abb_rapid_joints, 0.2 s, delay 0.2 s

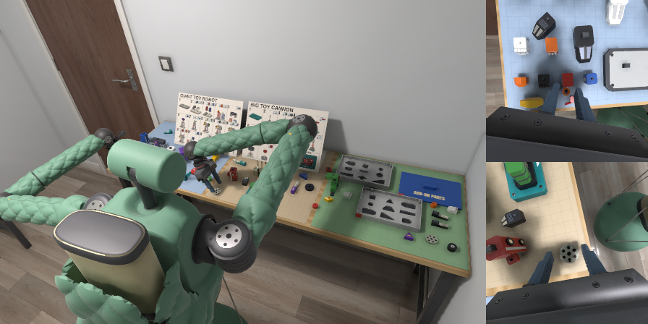R joints 102 13 -104 119 101 -97 18, 520 67 41, -3 -40 -91, -100 8 0, 54. L joints 127 102 -123 121 85 -76 2, 568 612 55, 33 -12 -94, -34 -94 0, 29. Torso joints 459. Camera -435 -554 1058, 71 34 -62, 36 -93 -10
T_ROB_R: MoveAbsJ [101.5,13.3,-104.1,118.8,101.3,-97.3,17.9], vmax, fine, tool0;
T_ROB_R: g_MoveTo 54.0;
T_ROB_L: MoveAbsJ [127.0,101.8,-123.0,121.3,84.8,-76.0,1.7], vmax, fine, tool0;
T_ROB_L: g_MoveTo 29.0;
Set_torso [459.0];

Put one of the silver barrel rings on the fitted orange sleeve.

T_ROB_R: MoveAbsJ [101.1,13.3,-104.5,118.8,100.7,-97.0,18.0], vmax, fine, tool0;
T_ROB_L: MoveAbsJ [127.0,101.7,-123.0,121.2,84.8,-76.0,1.6], vmax, fine, tool0;
